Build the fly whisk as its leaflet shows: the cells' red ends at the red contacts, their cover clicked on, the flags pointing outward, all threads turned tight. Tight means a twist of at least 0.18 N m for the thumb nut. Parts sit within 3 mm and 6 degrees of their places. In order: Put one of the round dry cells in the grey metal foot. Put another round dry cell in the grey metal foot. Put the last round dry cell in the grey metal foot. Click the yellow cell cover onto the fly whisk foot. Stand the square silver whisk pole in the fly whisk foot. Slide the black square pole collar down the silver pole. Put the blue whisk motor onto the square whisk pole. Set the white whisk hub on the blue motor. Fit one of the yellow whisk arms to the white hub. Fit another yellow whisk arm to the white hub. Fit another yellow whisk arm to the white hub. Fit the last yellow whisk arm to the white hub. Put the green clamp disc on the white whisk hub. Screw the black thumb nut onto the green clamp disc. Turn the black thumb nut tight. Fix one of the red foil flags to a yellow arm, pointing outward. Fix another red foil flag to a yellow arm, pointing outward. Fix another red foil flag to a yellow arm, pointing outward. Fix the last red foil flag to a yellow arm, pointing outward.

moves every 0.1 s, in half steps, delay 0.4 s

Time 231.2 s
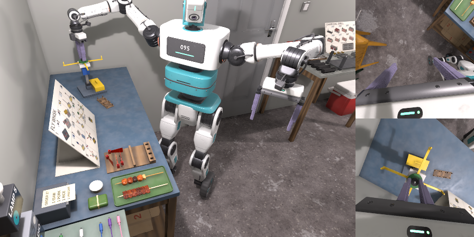C537 R357660606500600500571500429036e425583635 L596638431500600500411500545128e643581489

R500498502500472500500
R500500500500446502500
R500500500500418500500e499516506
R500500500500400500500
R500500500500394500500
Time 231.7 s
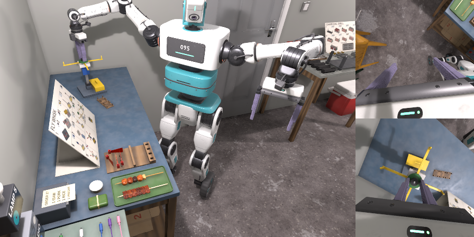C537 R357660606500600500574500433036e425583636 L596638431500600500411500545128e643581489

R500500500500392500500
R500500500500392500500e495518503
R500500500500392500500
R500500500500392500500
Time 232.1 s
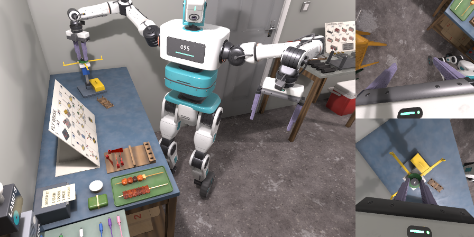C537 R357660606500600500600500491036e425586637 L596638431500600500411500545128e643581489

R500500502500392500500e501512504
R500500500500392500500
R500500500500390500500
R500500500500390500500e501514504
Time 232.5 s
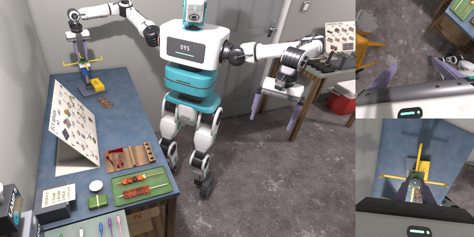C537 R357660605500600500580500559036e425588637 L596638431500600500411500545128e643581489

R500500500500392500500
R500500500500392500500
R500500500500392500500
R500500500500392500500e498512502
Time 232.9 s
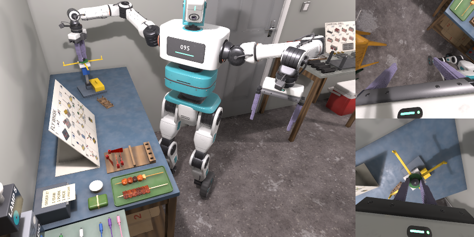C537 R357660606500600500500500600036e424591638 L596638431500600500411500545128e643581489

R500500500500392500500
R500500500500392500500
R500500500500394500500e500510502
R500500500500410500500
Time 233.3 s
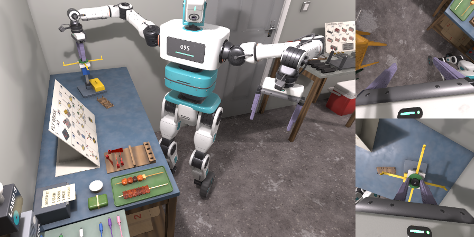C537 R357660606500600500426500567036e424593639 L596638431500600500411500545128e643581489

R500500500500432500463
R500500500500462500500
R500500500500486500500
hold
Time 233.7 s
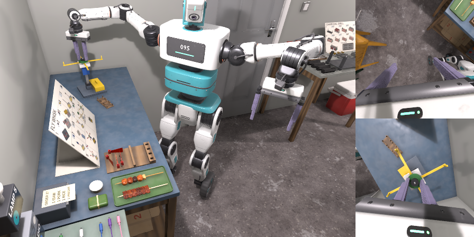C537 R357660606500600500400500494036e424595639 L596638431500600500411500545128e643581489

hold
hold
hold
hold
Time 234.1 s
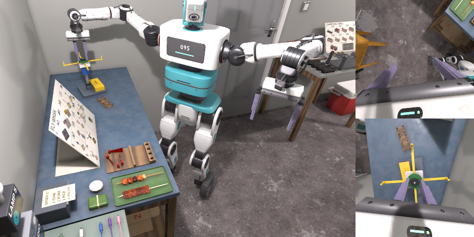C537 R357660606499600500405500469028e424595639 L596638431500600500411500545128e643581489

R500500500500528500500
R500500500500558500500
R500500500500582500500e500500500
R500500500500600500500
R500500500498608500500
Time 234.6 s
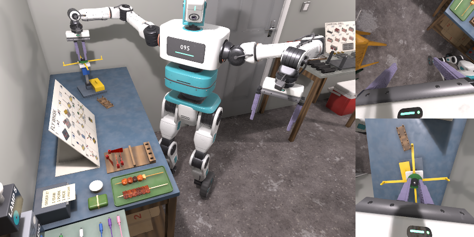C537 R357660606500600500404500472026e424595639 L596638431500600500411500545128e643581489

R500500500498608500500e498494498
R500500500500608500500
R500500498500608500500
R502500498500608500500e498494498
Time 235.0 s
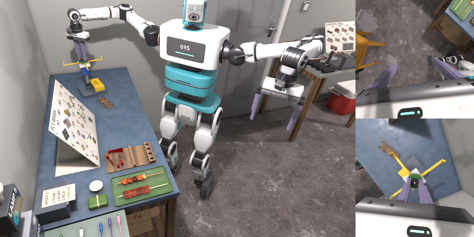C537 R357660606500600500407500538026e424594639 L596638431500600500411500545128e643581489

R502500500498608500500
R500500500498608500500
R500500500498608500500e498494498
R500500498500608500500
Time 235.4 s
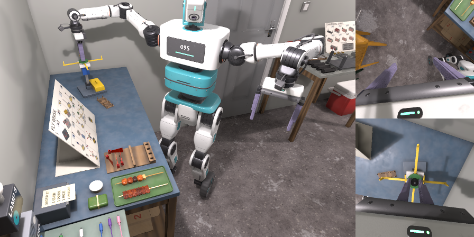C537 R357660606500600501465499594026e424592638 L596638431500600500411500545128e643581489

R500500498500606500500
R500500498500590500500
R500500500500570500500
R500500500498540500500e498502500
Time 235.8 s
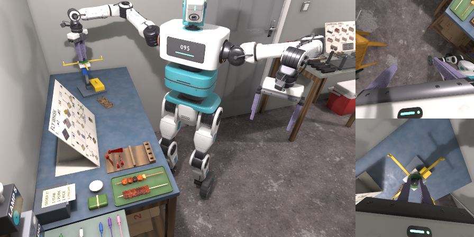C537 R357660606500600500554500584025e425590638 L596638431500600500411500545128e643581489

hold
R500500500500504500500
hold
hold
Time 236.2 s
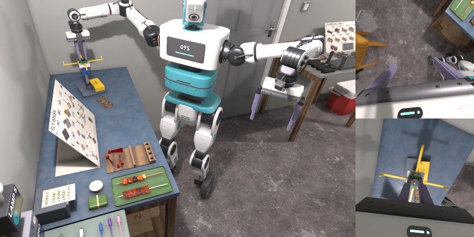C537 R357660606500600500588500547025e425588637 L596638431500600500411500545128e643581489

R500500500500492500500
R500500500500484500500
R500500500500480500500
R500500500500480500500
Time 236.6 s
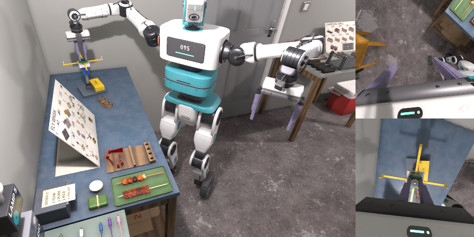C537 R357660606500600500589500547025e425588637 L596638431500600500411500545128e643581489

R500500500500488500500
hold
hold
hold
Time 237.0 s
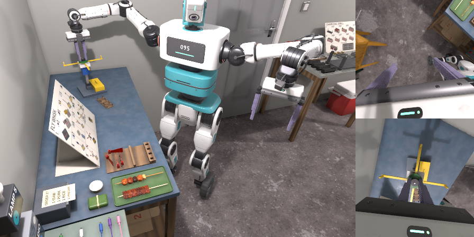C537 R357660606500600500581500558025e425588638 L596638431500600500411500545128e643581489

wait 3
R500500500500502500500
R500500500500504500500
hold
hold
R500500500500500500514
hold
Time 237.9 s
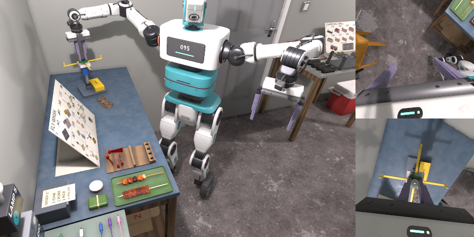C537 R357660606500600500581500559025e425588638 L596638431500600500411500545128e643581489

hold
hold
hold
hold
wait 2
